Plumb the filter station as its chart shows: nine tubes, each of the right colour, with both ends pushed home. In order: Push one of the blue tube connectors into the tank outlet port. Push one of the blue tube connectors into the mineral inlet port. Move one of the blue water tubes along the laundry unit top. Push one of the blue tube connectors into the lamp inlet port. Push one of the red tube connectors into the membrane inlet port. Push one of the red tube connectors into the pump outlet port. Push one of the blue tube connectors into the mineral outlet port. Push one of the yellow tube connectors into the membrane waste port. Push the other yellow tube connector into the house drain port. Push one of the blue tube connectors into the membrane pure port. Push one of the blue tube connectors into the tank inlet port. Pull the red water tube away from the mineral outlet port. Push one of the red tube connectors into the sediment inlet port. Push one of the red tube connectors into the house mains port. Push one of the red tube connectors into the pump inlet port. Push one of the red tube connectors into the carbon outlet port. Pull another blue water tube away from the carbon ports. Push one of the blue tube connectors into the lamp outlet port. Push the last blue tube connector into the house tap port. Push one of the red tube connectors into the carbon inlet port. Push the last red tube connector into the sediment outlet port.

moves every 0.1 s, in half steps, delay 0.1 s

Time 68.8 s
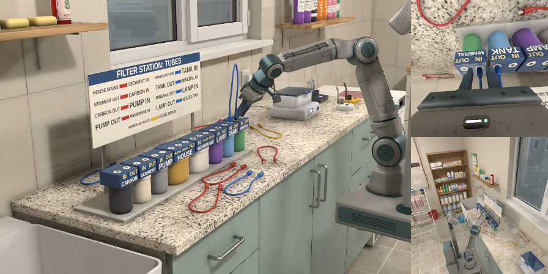C515 R532617754452583529447499415032e643560761

R606510501471524502500
R585522537459534505500
R562526557456538507500
R539528570453540506500
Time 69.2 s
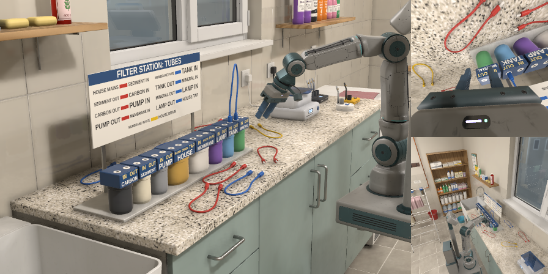C515 R552619756453586520433480429039e664555745

R523528570453540506500
R505524566453538506500
R489520563453538506500
R474514560453540506500
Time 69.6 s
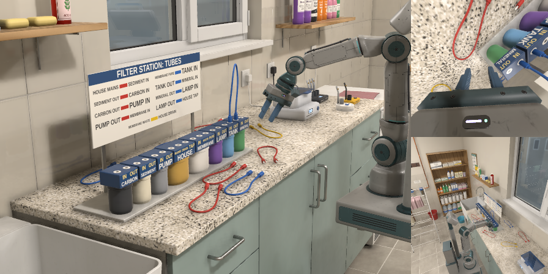C515 R555624770452588503419457461039e667555745

R464510554454540507500
R456506548454540507500
R449504544454540507500
R444500538454538507500
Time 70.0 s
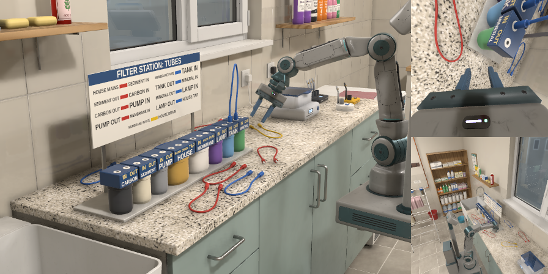C515 R547626781447584488415447503039e659556757

R442500535454538507500
R441498533454540507500
R438498532455540509500
R435498532455540509500
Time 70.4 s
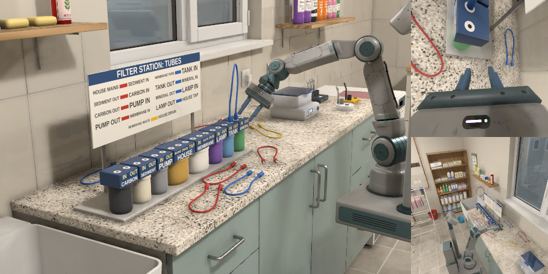C515 R535626788438575477425451544039e651559769

R432498534454540507500
R430498535454540507500e463530553
R425500535454540507500
R419504536455540509500
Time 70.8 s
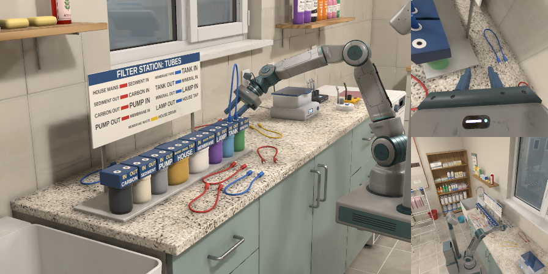C515 R520626796427563474445469578039e643565780

R411508534457538508500
R399514533458536507500
R388520533464532506500
R384536526480520505500
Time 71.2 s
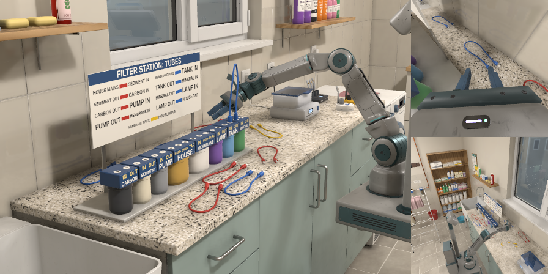C515 R503627802418552476467492594039e631574789

R389548519
R410554511
R436554504501500502500
R459546500
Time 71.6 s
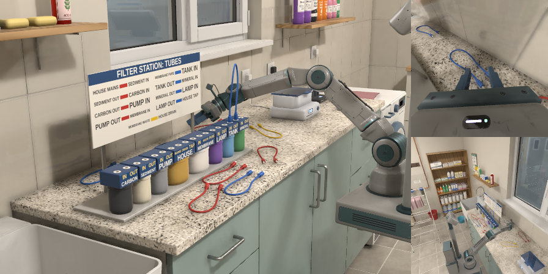C515 R479638807416549478475501597039e612590792

R472538499
R484522500
hold
hold
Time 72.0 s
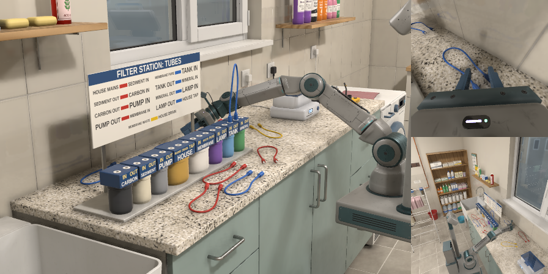C515 R474645807415549478475500597039e606598793

hold
R484504493500500500488
R470510487
R461516480
R465516483
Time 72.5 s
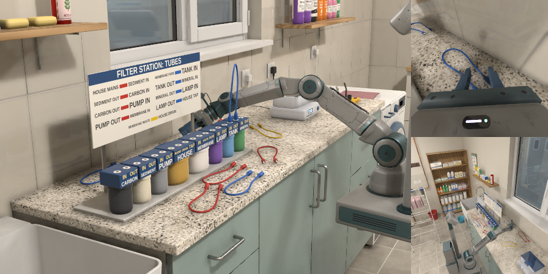C515 R472645806415549478475500597039e603600792

R472520486
R478524489
R486524496
R494520497
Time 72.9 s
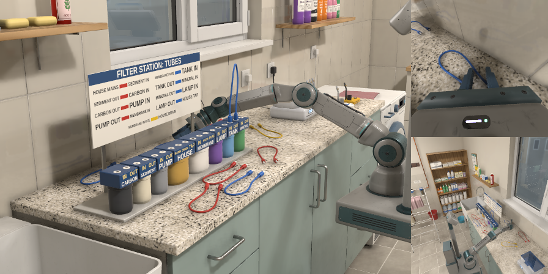C515 R465650802415549478475500597027e597607790

R499512498
hold
hold
R499508498502500499473
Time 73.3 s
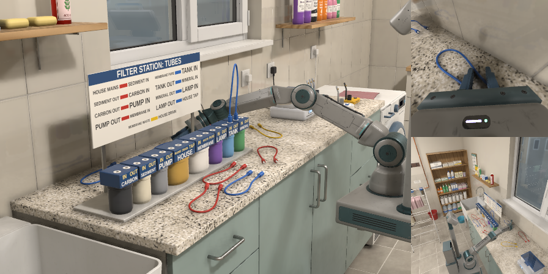C515 R464652802415548478476500597027e597608790

hold
R499508503
hold
hold
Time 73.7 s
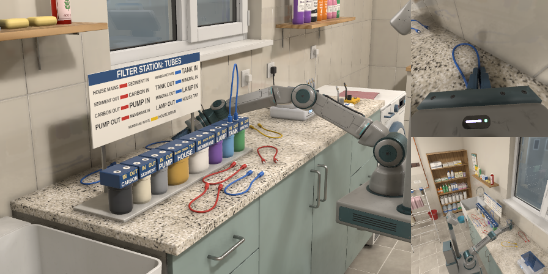C515 R464652801415548478475500597005e597608790

hold
R500482509
R506460519
R526454543500502496500
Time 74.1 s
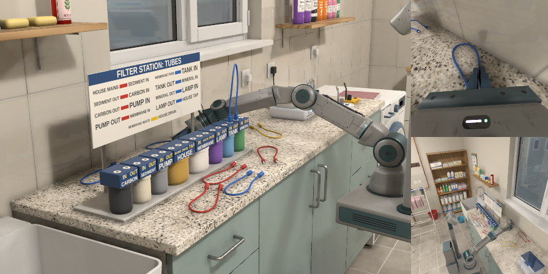C515 R464651802415549479475500597005e597608790

R547470568501504493500
R570488576501508486500
R585496562504510479500
R599498538504514475500
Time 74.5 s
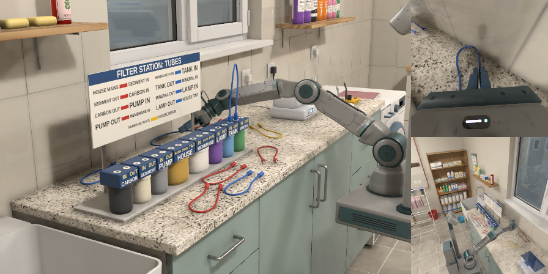C515 R473645814417553481479501598005e602601792

R606502518503514473500
R612500504504514475500
R612500495505512476500
R610498487503508485500
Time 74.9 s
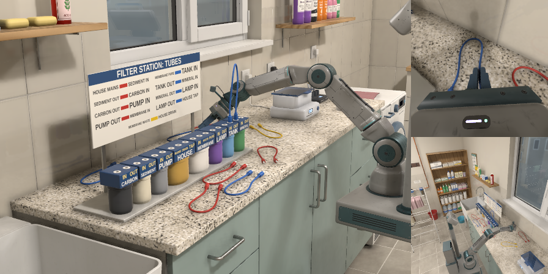C515 R494645820426567491489501599005e614584787

R608496481
R607496479500500496500
R605496475
R604496474
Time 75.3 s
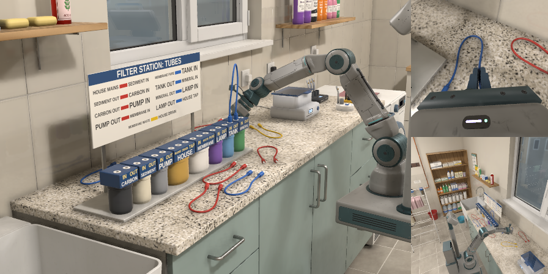C515 R517644817431572495493500600005e630570780

R605496475
R605498475
R605500475
R605502478
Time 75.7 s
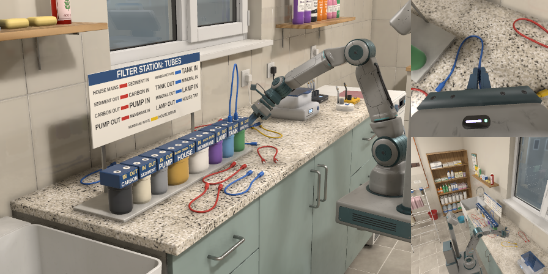C515 R537643812431572495493500600005e646561773

R603504484
R590514493
R573520503
R548528512
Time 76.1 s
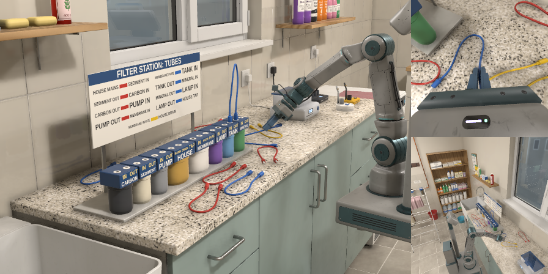C515 R561644808431572495493499600005e658557763

R529528516
R514518513
R506506506
hold
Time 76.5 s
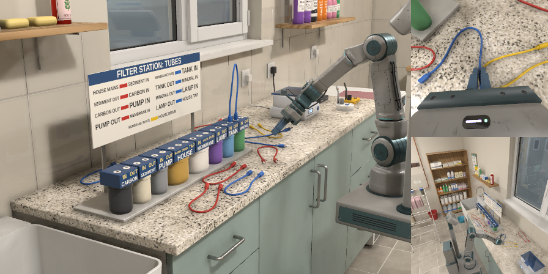C515 R568649811431572495492500600005e660557763

hold
hold
R500498500500500500525
R500492500500500500535
R504474500
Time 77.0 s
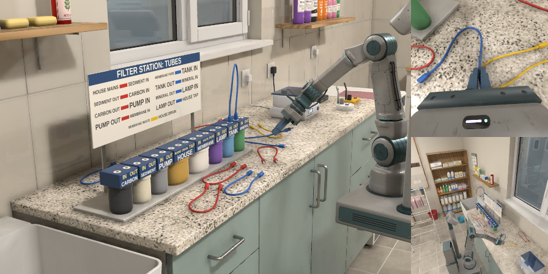C515 R568649811431573495492500600007e660557763

R510456501500500500508
R514436501
R514430501
R510452501
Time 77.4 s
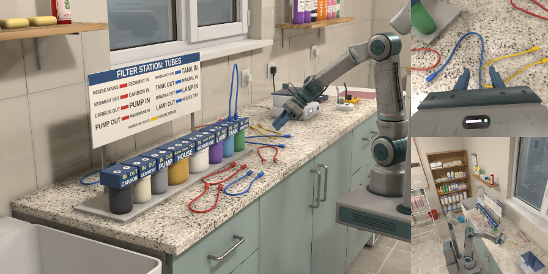C515 R569643811431573495492500600045e663556759

hold
hold
hold
R499490487502480499500
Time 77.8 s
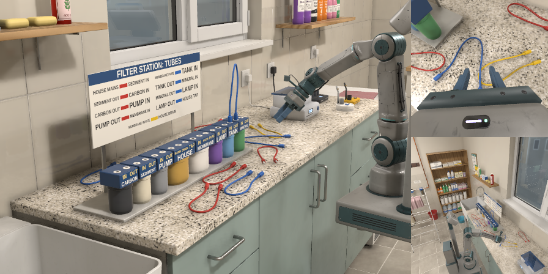C515 R571635812431573495492500600045e665555756

R498482476502460499500
R499484469503448498500
R498494464503442498500
R498498460503438498500
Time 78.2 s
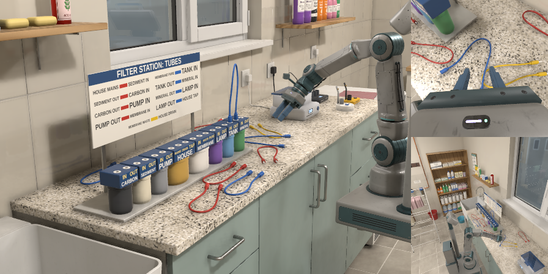C515 R571632807435573480469498595045e663556758

R500500459503438498500
R502502458503438498500
R502504458503440498500
R502506458503440498500e475512537
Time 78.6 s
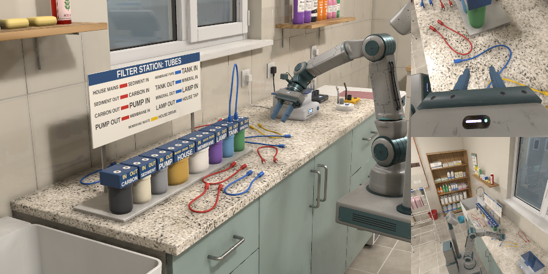C515 R571632800448575459435496576045e658557766

R501506456503438498500
R502506458503438498500
R502508458503440498500
R504508459503440498500
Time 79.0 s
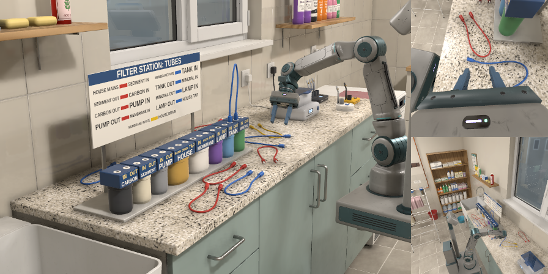C515 R571633791471577443408495540045e652560773

R504508461503440498500
R503510464503438498500
R504512466503438498500
R503512469503440498500
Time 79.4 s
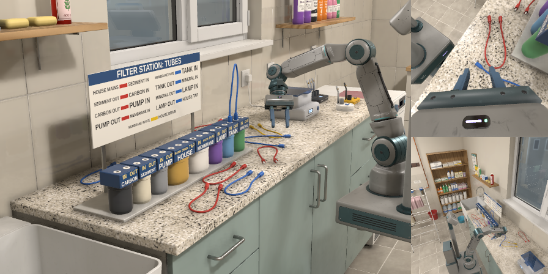C515 R572635781503579439401496490045e645563777

R503512473505440497500
R503516477505440497500
R503520480503440498500
R504526486503450498500
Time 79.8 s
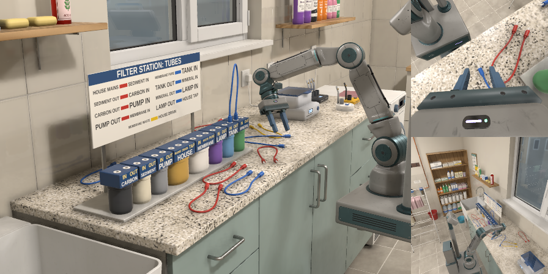C515 R573638775529581449414498448045e636567779

R503530489504462500500
R502520495503478501500
R502506499500492500500
R501500502
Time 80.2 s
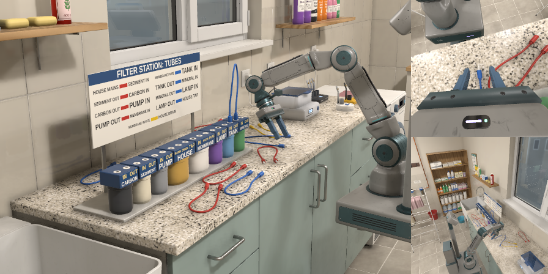C515 R573643773542582462433500426045e631569779

R500500500
R498502501499500498479
R496510505492496490500
R492520511487494484500
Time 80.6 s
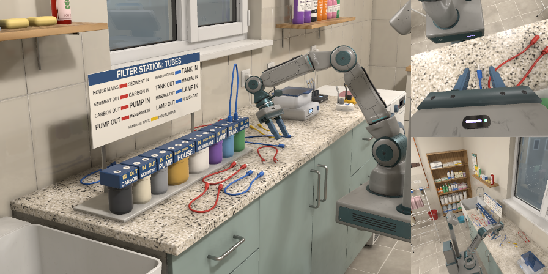C515 R573643773543582461433500426041e630570779

R492528511488496486500
R498528505
R503526501
R502522499
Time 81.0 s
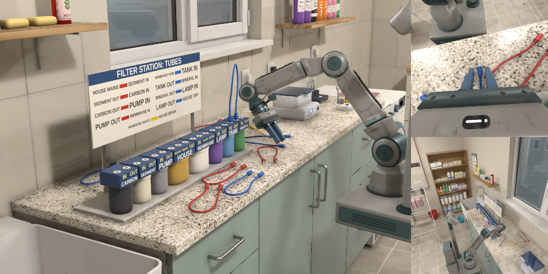C515 R572648775551575457435500424024e624576784

R500512500
R500504500
hold
R500500500500500500476
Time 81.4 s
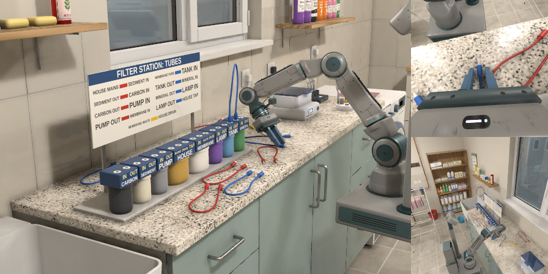C515 R572651775551575457435500424024e623576785

hold
hold
hold
hold
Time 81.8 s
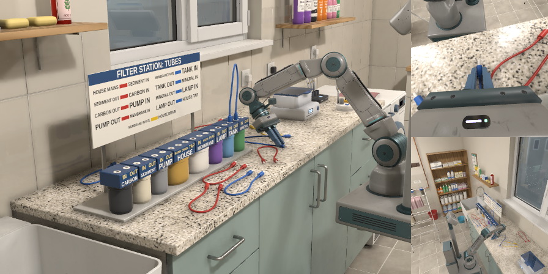C515 R572651775551575457435500424012e623576785

hold
R501464502501500502500
R501426502503500505500e527478487
R502396499513500516500e547458469
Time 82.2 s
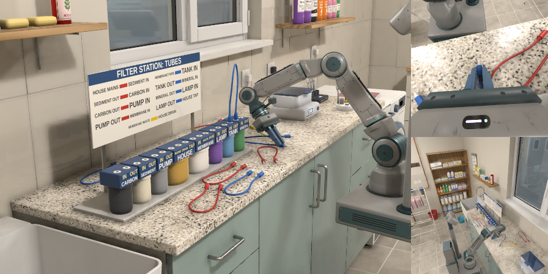C515 R572649775551575457435500424012e624576784

R500386500524502526500
R502382499532502537500
R502384499538502543500
R503394496542502547500
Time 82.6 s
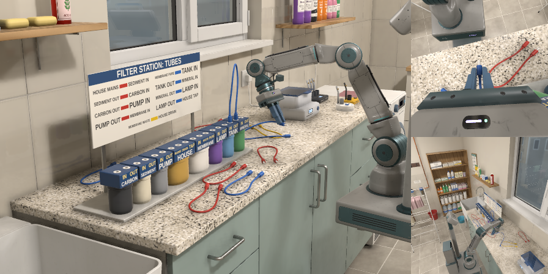C515 R572626775535588469435500424012e637565774

R500408496546504550500
R488438486547504552500
R471464477549504551500
R459482468549502551500
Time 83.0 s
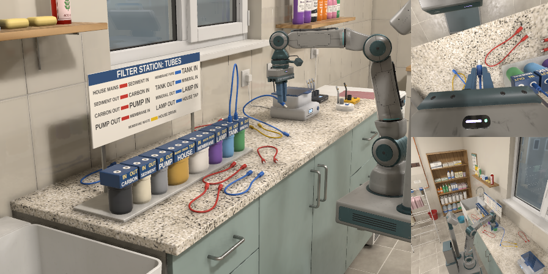C515 R572607773501600500432501426012e657556755

R454488459549502551500
R448492449549504551500
R444492437549504551500
R438496427547504547500
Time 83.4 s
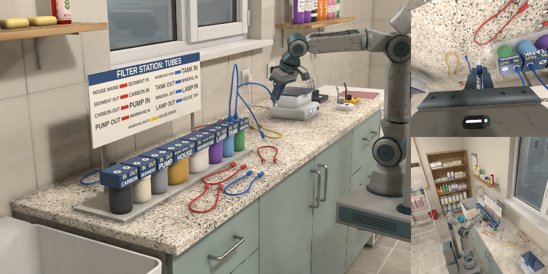C515 R563604765467588535430502429012e670555742

R434498415541504541500
R429500409528504530500
R429498409515502519500
R430498408505504509500e350532559
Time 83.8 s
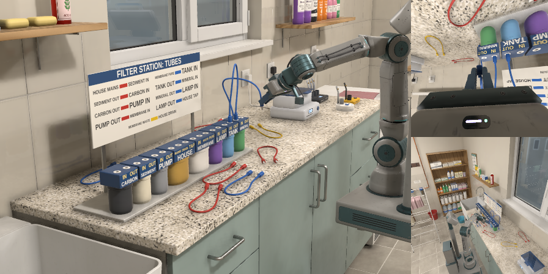C515 R549604748447561559427502432012e661555746

R431500406502504503500e345546529
R434502406501506502500
R437504404
R438506406502504499500
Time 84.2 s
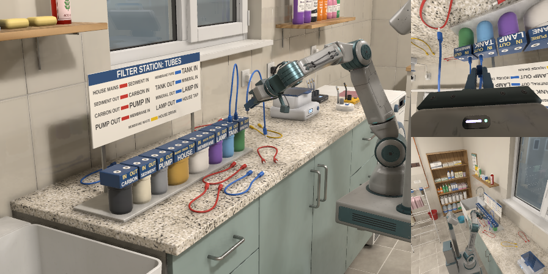C515 R535603729447558562424500435012e631564752

R437510416502504499500
R429514439502504499500
R423518469e431566449
R427520509500502500500e449552478
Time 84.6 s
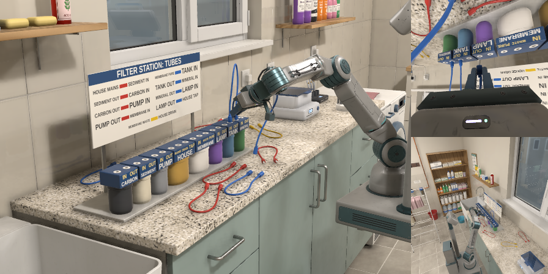C515 R524605713449558564423501437012e611577739

R436518538e467532502
R451512548e479516516
R463512541
R480508525
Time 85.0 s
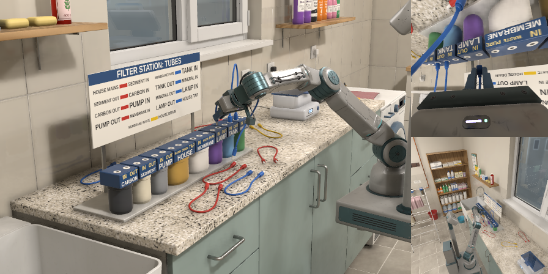C515 R508609716450558564422501438012e602585737

hold
hold
hold
hold
